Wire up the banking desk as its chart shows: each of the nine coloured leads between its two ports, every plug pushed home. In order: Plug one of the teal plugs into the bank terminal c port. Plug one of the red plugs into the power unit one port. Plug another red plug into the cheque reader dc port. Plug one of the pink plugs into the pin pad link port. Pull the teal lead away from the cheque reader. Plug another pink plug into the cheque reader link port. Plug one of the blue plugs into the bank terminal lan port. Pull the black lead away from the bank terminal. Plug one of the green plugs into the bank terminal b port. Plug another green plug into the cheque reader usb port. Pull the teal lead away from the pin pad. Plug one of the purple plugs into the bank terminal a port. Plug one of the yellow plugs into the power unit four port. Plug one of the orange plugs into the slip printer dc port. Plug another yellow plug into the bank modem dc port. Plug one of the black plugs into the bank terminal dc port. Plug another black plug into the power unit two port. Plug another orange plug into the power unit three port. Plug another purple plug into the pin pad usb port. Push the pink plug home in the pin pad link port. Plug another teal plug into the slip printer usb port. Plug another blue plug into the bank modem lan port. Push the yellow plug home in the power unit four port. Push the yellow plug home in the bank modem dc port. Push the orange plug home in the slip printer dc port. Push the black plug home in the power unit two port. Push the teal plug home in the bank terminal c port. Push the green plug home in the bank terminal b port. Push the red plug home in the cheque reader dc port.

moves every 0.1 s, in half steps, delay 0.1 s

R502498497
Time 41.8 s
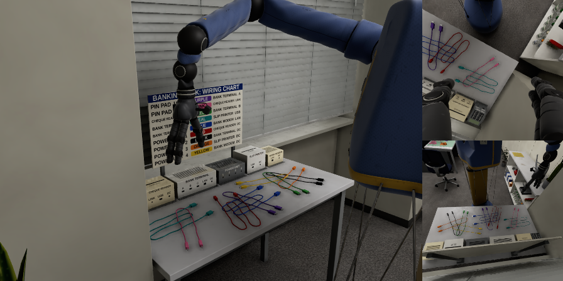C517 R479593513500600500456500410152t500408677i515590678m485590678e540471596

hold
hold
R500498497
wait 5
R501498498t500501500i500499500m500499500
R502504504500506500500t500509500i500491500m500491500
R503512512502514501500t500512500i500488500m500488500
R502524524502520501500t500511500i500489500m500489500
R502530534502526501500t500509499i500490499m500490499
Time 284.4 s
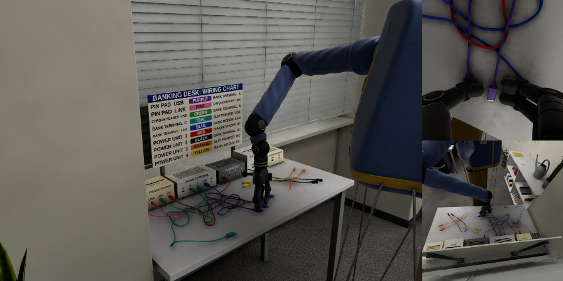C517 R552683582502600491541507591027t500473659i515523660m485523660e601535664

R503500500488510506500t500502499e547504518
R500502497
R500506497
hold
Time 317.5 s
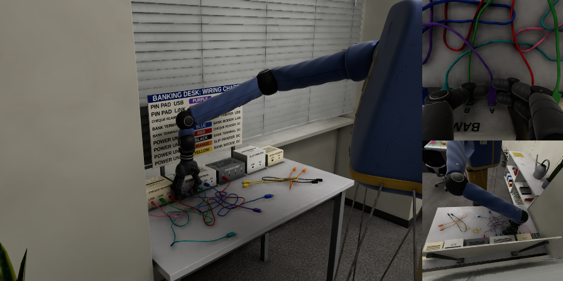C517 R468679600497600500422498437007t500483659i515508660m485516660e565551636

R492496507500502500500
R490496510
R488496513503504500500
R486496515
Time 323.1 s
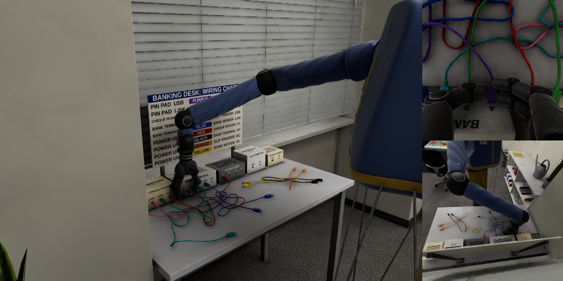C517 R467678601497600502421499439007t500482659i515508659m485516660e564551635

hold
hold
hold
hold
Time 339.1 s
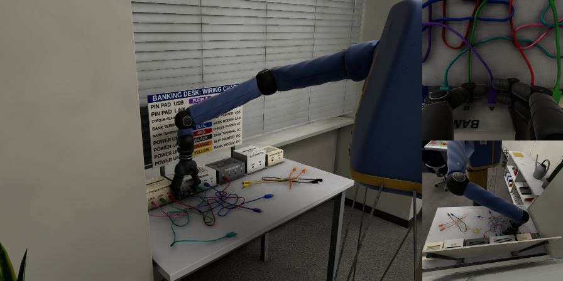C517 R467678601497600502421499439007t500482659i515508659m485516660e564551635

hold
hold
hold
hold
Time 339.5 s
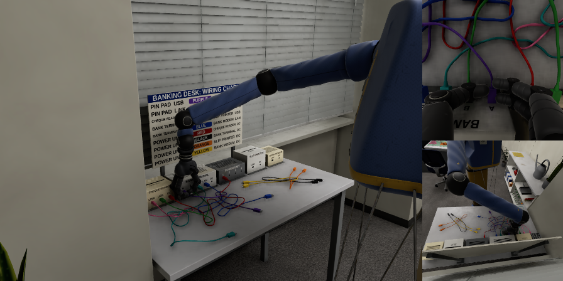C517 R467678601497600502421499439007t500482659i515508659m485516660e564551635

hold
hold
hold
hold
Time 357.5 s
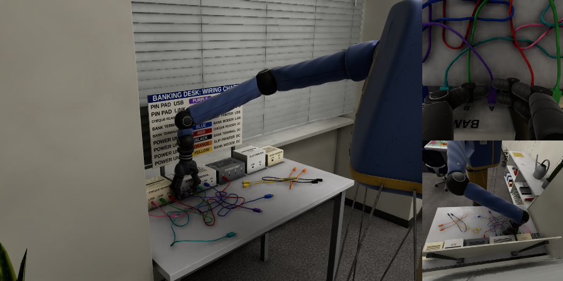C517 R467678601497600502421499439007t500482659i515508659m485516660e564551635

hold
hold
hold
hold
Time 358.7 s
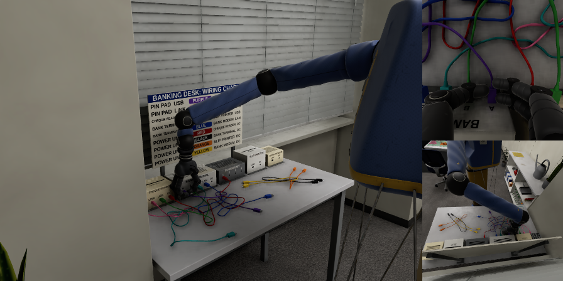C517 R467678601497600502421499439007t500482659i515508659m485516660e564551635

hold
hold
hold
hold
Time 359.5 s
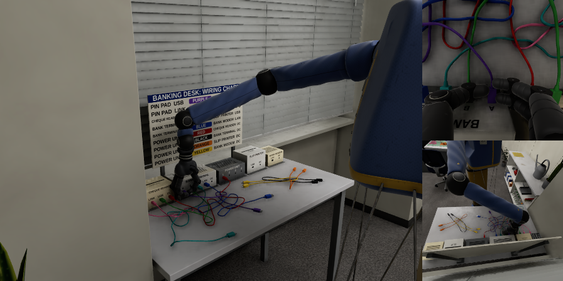C517 R467678601497600502421499439007t500482659i515508659m485516660e564551635

hold
hold
hold
hold
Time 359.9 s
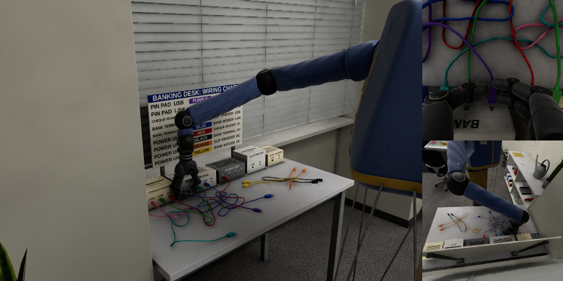C517 R467678601497600502421499439007t500482659i515508659m485516660e563551635

hold
hold
hold
hold
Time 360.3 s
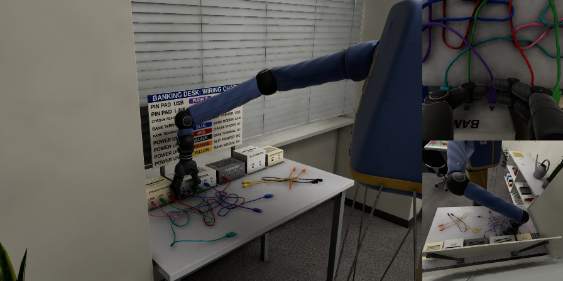C517 R467678601497600502421499439007t500482659i515508659m485516660e564551635

hold
hold
hold
hold
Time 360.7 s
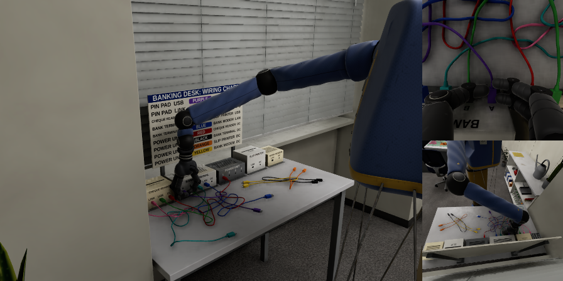C517 R467678601497600502421499439007t500482659i515508659m485516660e564551635

hold
hold
hold
hold
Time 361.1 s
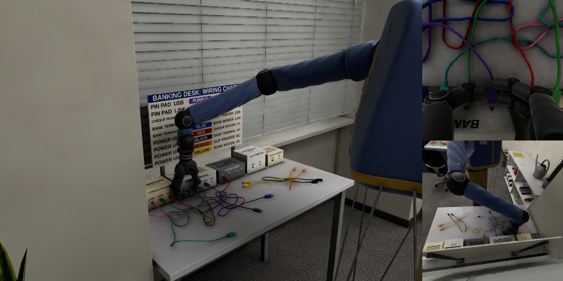C517 R467678601497600502421499439007t500482659i515508659m485516660e564551635

hold
hold
hold
R495498506i500489494m500488494
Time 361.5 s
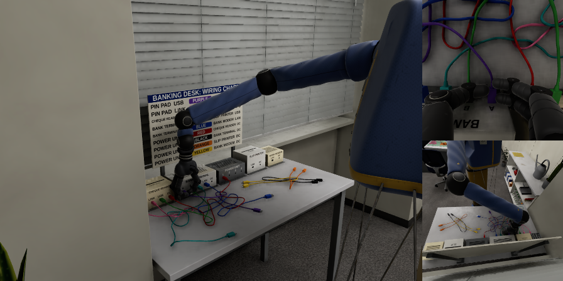C517 R467678601497600502421499439007t500482659i515508659m485516660e564551635

R498498503t500508495i500497497m500494496
R499498502t500498499i500509500m500502499
R500498500t500494500i500514501m500506500
R500498497t500493501i500515501m500506500
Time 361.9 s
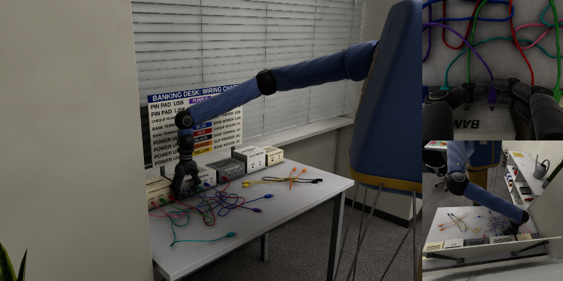C517 R467678601497600502421499439008t500482658i515509658m485517660e564551635

R501496498t500493502i500510501m500506500
R502490497t500493502i500504500
R505480496i500500501
R512470491i500499500
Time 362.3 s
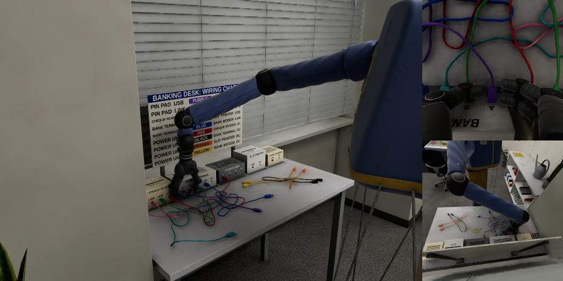C517 R467678601497600502421499439024t500476658i515523660m485523660e564551635

R521462486499496502500e512482517
R536462495499486502500t500502500m500499501e527476530
R556464512499476502500m500499500e547474548
R576466532498464503500e577474567
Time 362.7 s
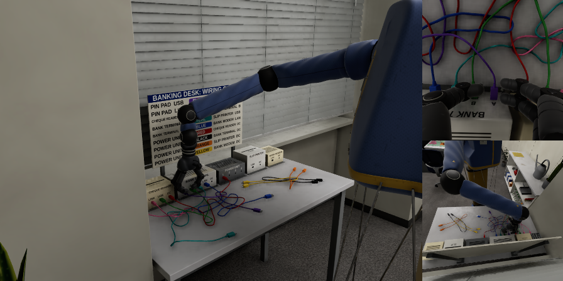C517 R471671600496600502424498435028t500473659i515523660m485524660e568546640

R592466547496454505500m500499500e599472579
R607472557495446506500e612468581
R612480561494442505500
R612486564492440504500
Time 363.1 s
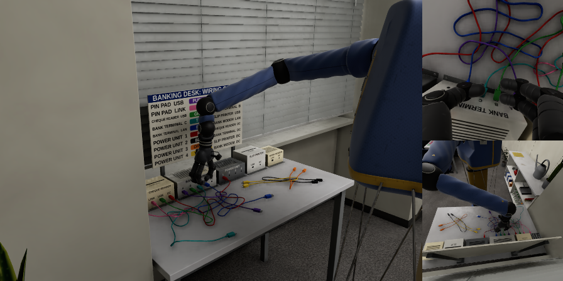C517 R490665609492600498448494415025t500475659i515523660m485523660e588540656

R614496565492440504500
R611502565492440504500
R606508565493442502500e602482537
R596516559492448501500e585484526
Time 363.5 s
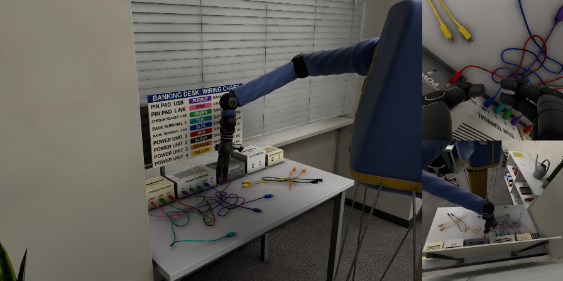C517 R514664623491599489491488401025t500475659i515523660m485523660e615535669

R582518551493454500500
R571522546494460501500
R557520538496468499500
R546518532497474500500
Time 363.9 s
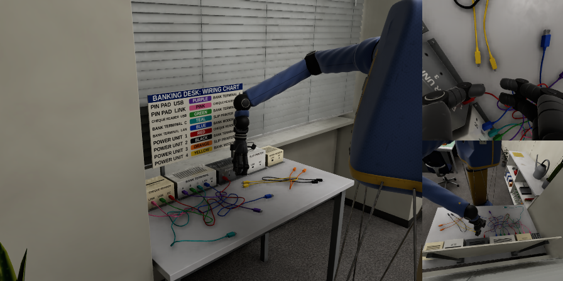C517 R532668635495598481526483405025t500475659i515523660m485523660e631533674

R533512522497480500500
R525508516498488499500
R515504506498492499500
R507500500
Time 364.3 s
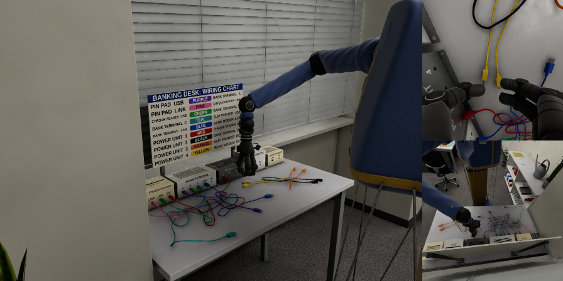C517 R540672641498598478540481410025t500475659i515523660m485523660e636533675

hold
hold
hold
R502506504503502500500
R506516509504504498500
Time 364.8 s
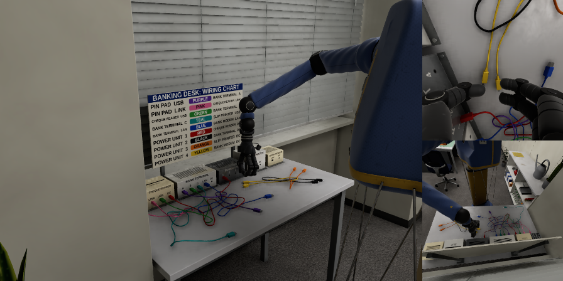C517 R541672641498597478541480411025t500475659i515523660m485523660e636533675

R511528516504508495500
R513536522505510494500e488514496
R510538517e484514495
R506534509504504498500
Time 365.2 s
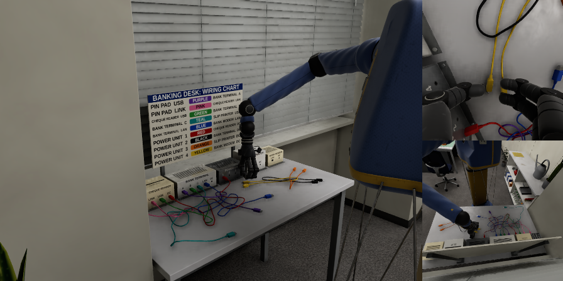C517 R543678645500598480536482409025t500475659i515523660m485523660e634535674

R502524504
R500516500
R498508499t500499500
Rt500503501i500495500m500495500
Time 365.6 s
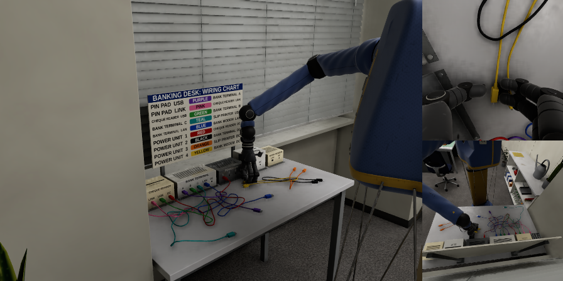C517 R544684646500599483534484407023t500477658i515523660m485523660e633537674

hold
Rm500495500
Rt500502501i500495500m500495500
Ri500495500m500495500
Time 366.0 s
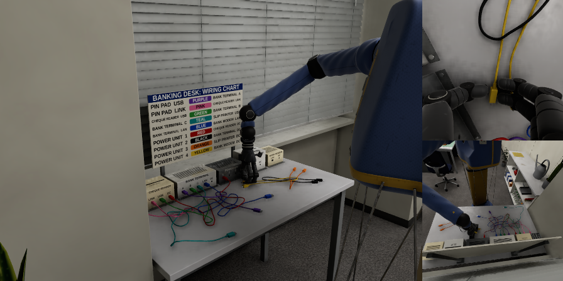C517 R543684647500599484534485407015t500481657i515518660m485519660e633538674

Rt500502501i500495500m500495500
Rt500502502i500495500m500495500
Rt500498502i500495500m500499500
Ri500495500
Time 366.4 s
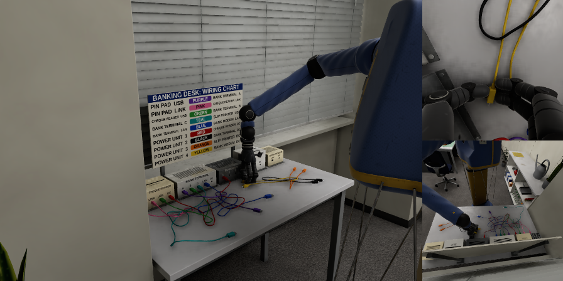C517 R543684647500599483534484407008t500483657i515513660m485514661e633538674

Rt500501500i500498498m500497498
Rt500507497i500495496m500492496
Rt500512495i500491494m500488494
Rt500513494i500489494m500487494
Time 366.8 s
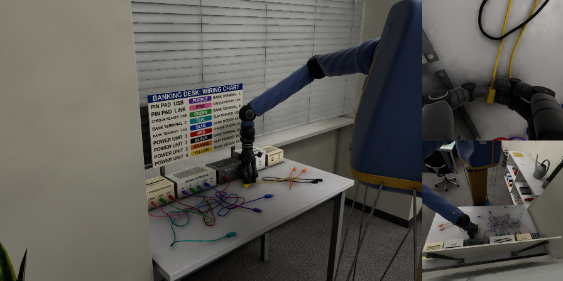C517 R543684647500599483534484407007t500483657i515511659m485513660e633538674

Rm500488494
Rt500513494
Rt500513493m500487494
hold
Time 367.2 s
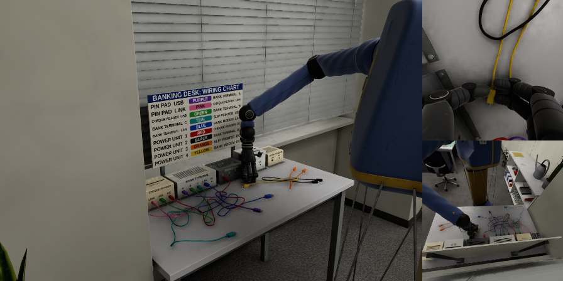C517 R543684647500598483534484407005t500484657i515510659m485512660e633538674

hold
hold
hold
hold
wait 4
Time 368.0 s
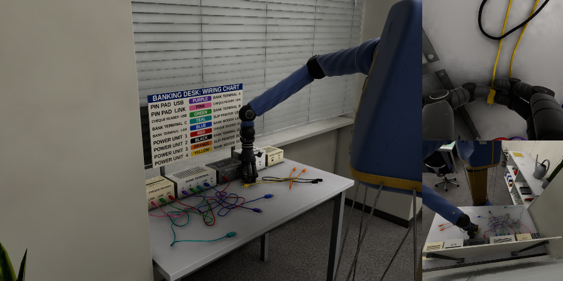C517 R543684647500598483534483408005t500484657i515510659m485512660e633538674

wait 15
R502494497
R501482498
R500462497
R500446497
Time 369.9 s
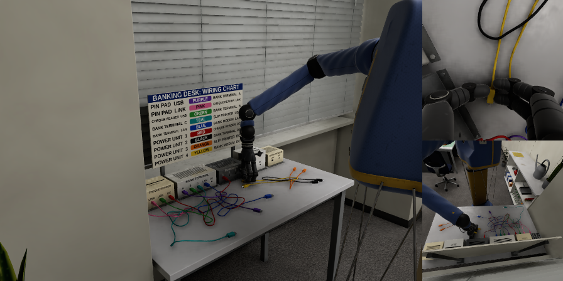C517 R543682647501598482534483408004t500484657i515510659m485512660e633537674

R501444498500502500500t500514492i500489494
R503450500500508500500
R506462499503518500500
R509476502504530501500e526492505
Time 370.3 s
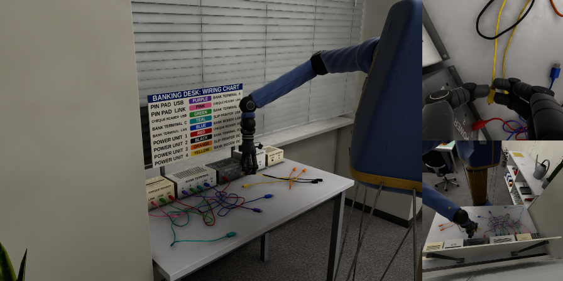C517 R543672647500598482530483406004t500484657i515510659m485512660e637533675

R512486504504546501500e529498504
R512492507506556499500
R511496508508562499500
R510500513508564499500
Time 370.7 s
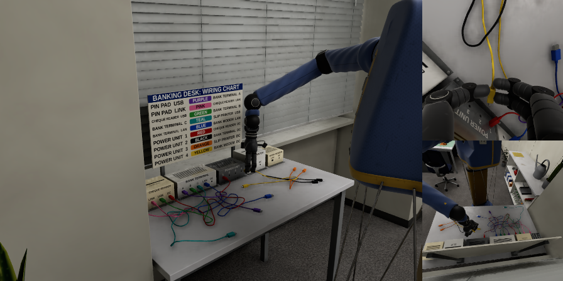C517 R546670649495599488496488401004t500484658i515509659m485512660e644532676

R508500513507564498500
R508502513507562498500e503506500
R506502512507556498500
R504504511505546496500
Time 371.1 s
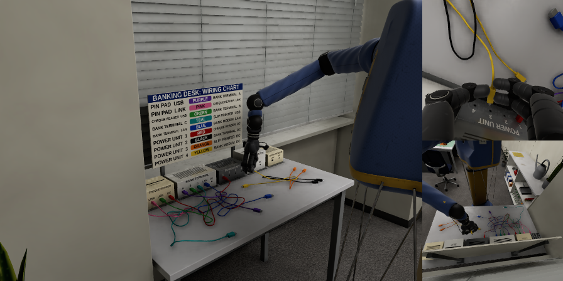C517 R547671652493600497451493413004t500484658i515509659m485512660e647534676

R500510513505536496500
R492518517504526498500
R487522518501514498500
R484522518501506498500t500513493i500490495
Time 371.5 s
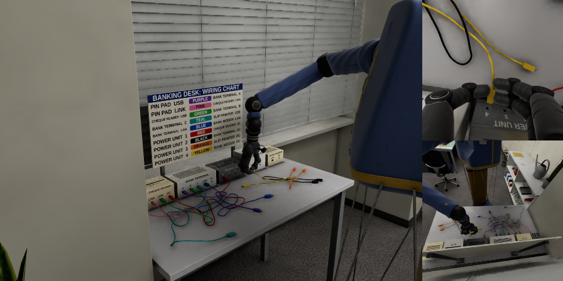C517 R546674656495600501431497428004t500484658i515509659m485512660e645536676

R488516513t500510495i500493497m500490495
R494510508
R499502502
Ri500492496
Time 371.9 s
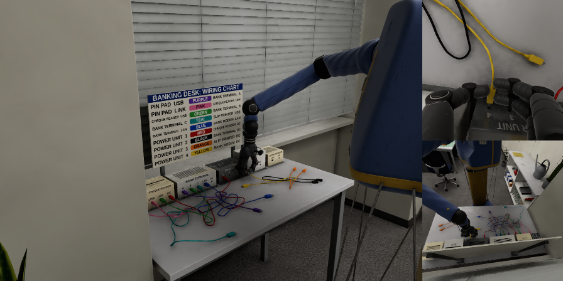C517 R544678659495600501430497429004t500484658i515510659m485512660e642538675

hold
hold
hold
R496498502500500497500
R491498506498498496500
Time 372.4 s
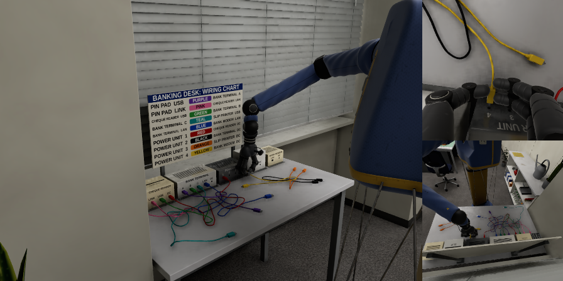C517 R544678659495600501430498428004t500484658i515509659m485512660e642538675

R490498507
R491498508
R492496511501500498500t500511494i500492496m500489495
R488496513t500513493i500491495m500488494
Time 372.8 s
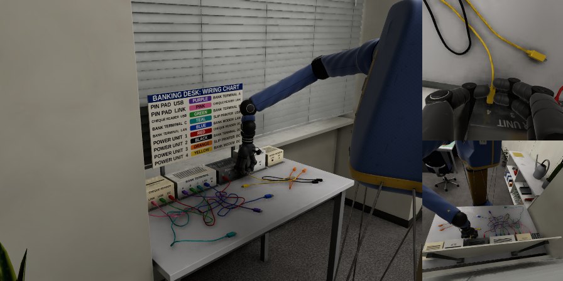C517 R542678661497600500431498428004t500484658i515509659m485512660e639538675

R486496515t500514492i500489494m500487493
R485496516t500515492m500486493
hold
hold
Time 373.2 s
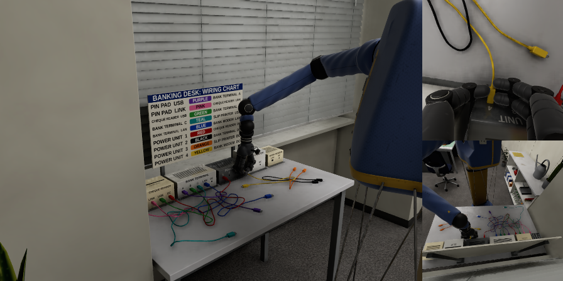C517 R541678662498600500431499428004t500484658i515509659m485512660e637539674

hold
R492498507
R495496504t500510494i500494496m500491495
R497496500t500501498i500503499m500501498
R500498500t500495501i500510501m500507500
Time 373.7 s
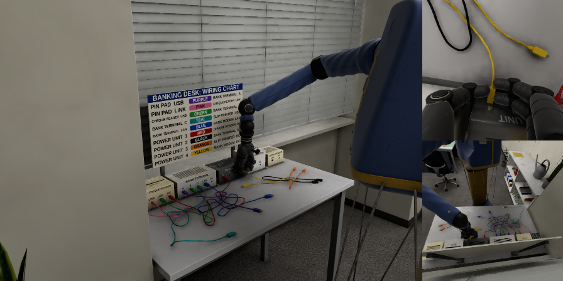C517 R541678662498600501431499428004t500484658i515510659m485512660e637539674

Rt500493501i500511501m500508500
R500494497t500493501i500511501m500508500
R502484494t500497500i500505500m500504500e502492501
R506474492i500501500m500501500e503486502
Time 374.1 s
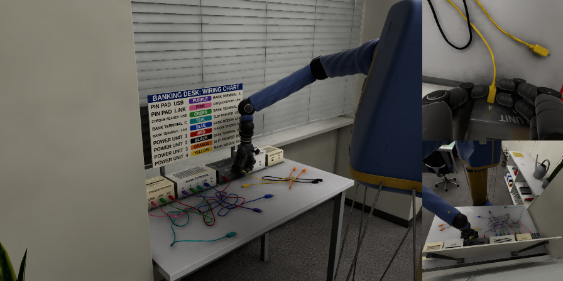C517 R541678663498600500431499428019t500478659i515520660m485520660e637539674

R514468488500502500500
R525464486500506500500t500498500i500501500m500502500
R546464499503516500500
R565466516503528500500
